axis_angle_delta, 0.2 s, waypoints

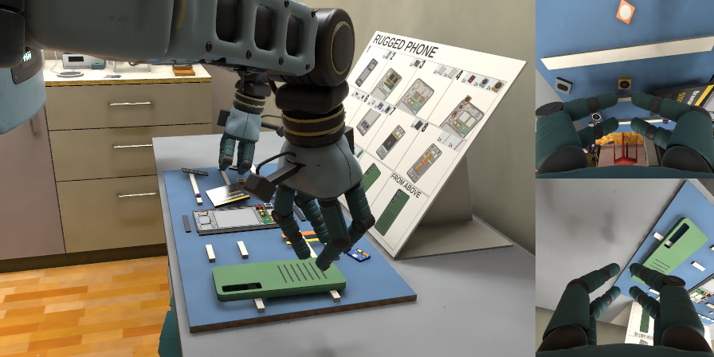R 448 -291 116, 17 10 -98, -50 87 0, 12, tips 18 -14 131, 19 14 131, -19 14 131, -19 -14 131. L 423 165 32, -25 3 -97, -12 -99 0, 14, tips 19 15 109, 19 -15 109, -19 -15 109, -19 15 109. Base. Camera 264 -749 384, 23 90 -36, 97 -24 2

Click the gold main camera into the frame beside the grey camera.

right position: 0.0 0.0 0.0; gripper: 1.1; thumb: 0.0 0.1 0.0; index: 0.0 -0.1 0.0; middle: 0.0 0.0 0.0; ring: 0.0 0.0 0.0
left position: -0.1 0.0 -1.5; rotation: 0.07 0.12 -0.99 0.5; gripper: 1.4; thumb: 0.0 0.0 0.0; index: 0.0 0.0 0.0; middle: 0.0 0.0 0.0; ring: 0.0 0.0 0.0
base: 0.0 0.0 0.0
